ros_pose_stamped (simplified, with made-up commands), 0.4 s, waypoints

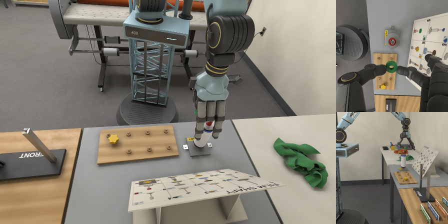R 664 305 262, 0 1 -100, 96 28 0, 23, tips 0 -26 158, 30 94 176, 0 21 160, -30 95 176. Base. Camera 1073 194 701, -66 0 -75, -13 99 11
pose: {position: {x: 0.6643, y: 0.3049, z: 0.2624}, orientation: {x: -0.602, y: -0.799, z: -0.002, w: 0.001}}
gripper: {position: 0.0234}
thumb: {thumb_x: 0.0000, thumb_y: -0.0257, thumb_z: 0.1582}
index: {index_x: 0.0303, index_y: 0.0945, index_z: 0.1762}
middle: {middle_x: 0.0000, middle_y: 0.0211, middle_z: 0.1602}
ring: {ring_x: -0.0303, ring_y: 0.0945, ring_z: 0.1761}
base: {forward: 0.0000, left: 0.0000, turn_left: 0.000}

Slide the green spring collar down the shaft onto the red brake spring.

pose: {position: {x: 0.6514, y: 0.3501, z: 0.2556}, orientation: {x: -0.602, y: -0.799, z: -0.002, w: 0.001}}
gripper: {position: 0.0092}
thumb: {thumb_x: 0.0000, thumb_y: -0.0208, thumb_z: 0.1557}
index: {index_x: 0.0303, index_y: 0.0946, index_z: 0.1761}
middle: {middle_x: 0.0000, middle_y: 0.0122, middle_z: 0.1563}
ring: {ring_x: -0.0303, ring_y: 0.0944, ring_z: 0.1761}
base: {forward: 0.0002, left: 0.0000, turn_left: 0.000}
